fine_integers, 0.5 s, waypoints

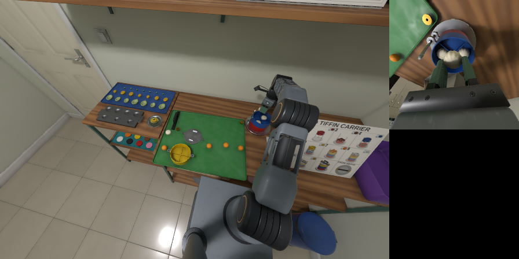R 661 -94 154, 1 0 -100, 90 -44 1, 33. Base. Head 14 55. Camera 9 184 744, 55 14 -82, 25 -97 0
66132,-9380,15392,26649,16520,131,3326,0,0,0,2528,9679

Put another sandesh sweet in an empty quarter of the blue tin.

66180,-9364,8947,26666,16448,76,4826,-1,1,-7,2521,9678
